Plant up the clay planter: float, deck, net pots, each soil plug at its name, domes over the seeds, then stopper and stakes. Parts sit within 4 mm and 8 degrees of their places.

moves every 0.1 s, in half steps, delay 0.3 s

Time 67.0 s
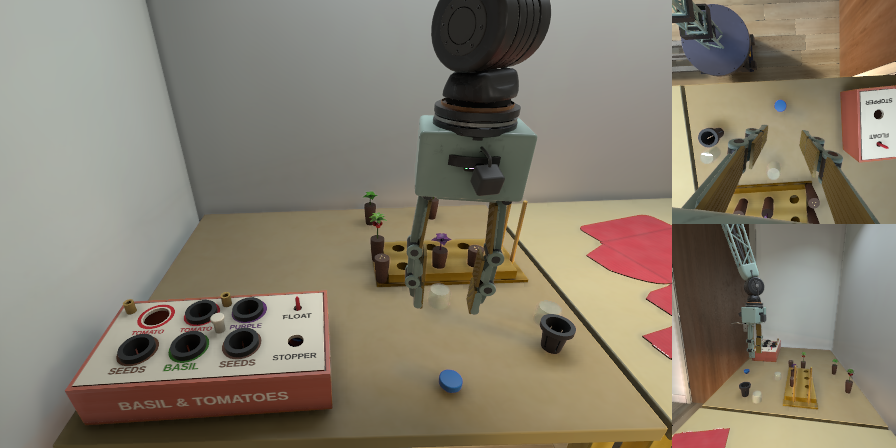C529 R539588357498600500402498518064e569397316

R608504509499486496500
R603510508499488496500
R596520507500490497500
R577530507501492496500
R548540505
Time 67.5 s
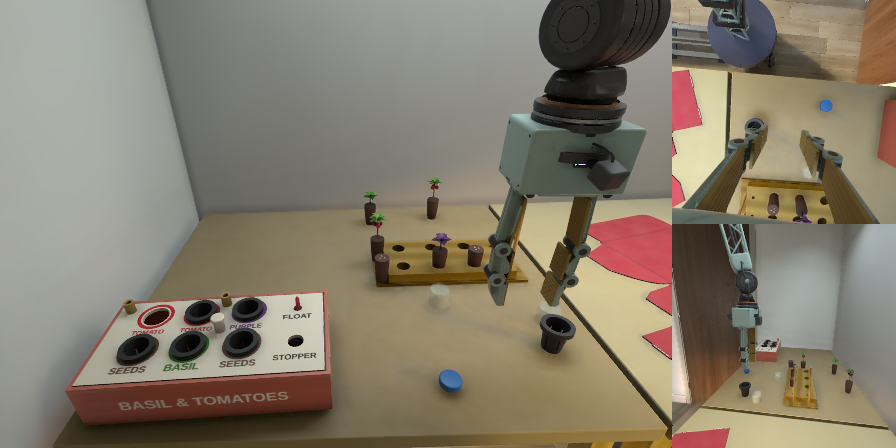C529 R568588359498600500400498505064e587393323

R524538501
R510528501
R503516500
R499510501
hold
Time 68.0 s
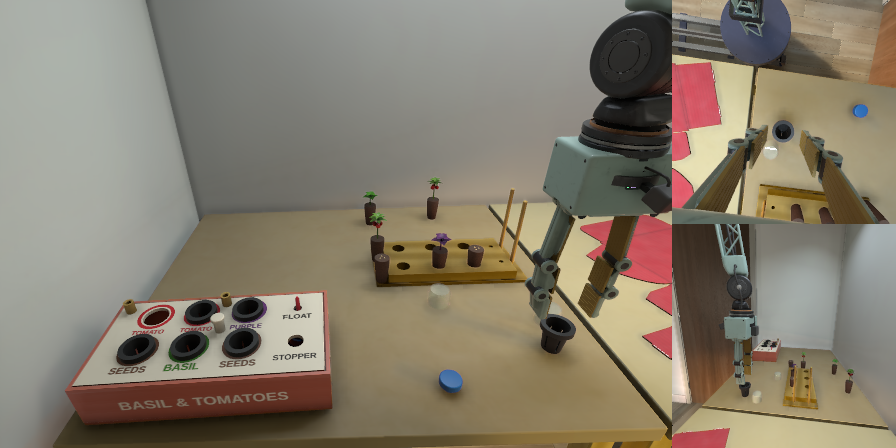C529 R583597360499600500400499500064e596397332

R500502500
hold
hold
hold
R500512500
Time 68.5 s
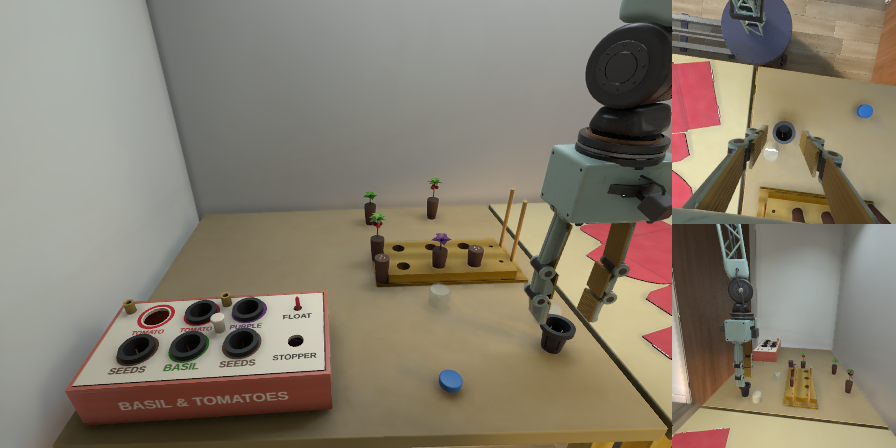C529 R583599360500600500400500500064e594399334

R500524500
R501528501
R501522499500500500480
R500512500
R500506500
R500502500
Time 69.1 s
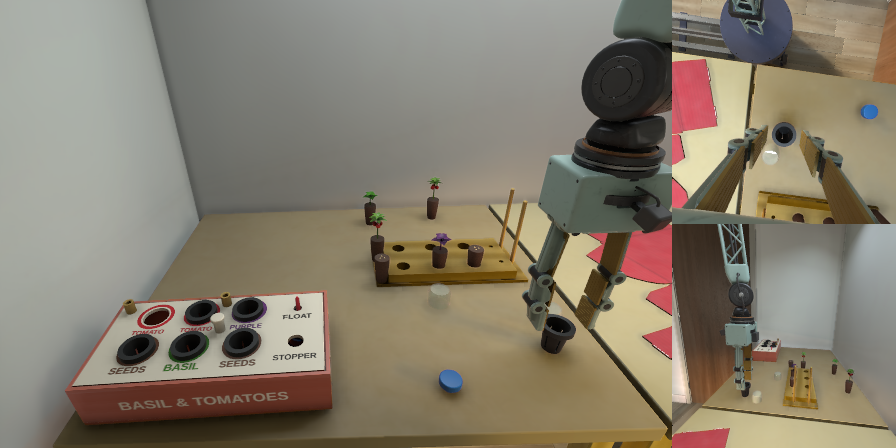C529 R583603360500600500400500500064e593403337

hold
hold
hold
hold
R500490500
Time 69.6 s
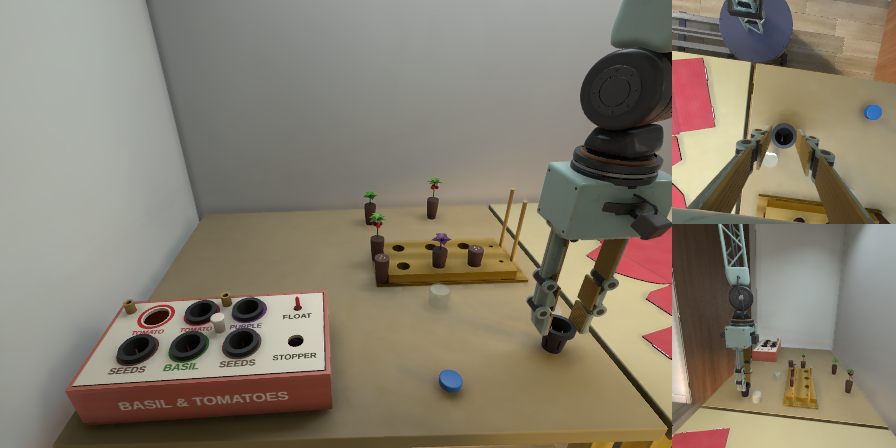C529 R584605360500600500400500500048e593404338

R493474499
R472458498500496500500
R446452495499492499500
R418460493499488499500
R398472493499486501500
R391480492499484501500
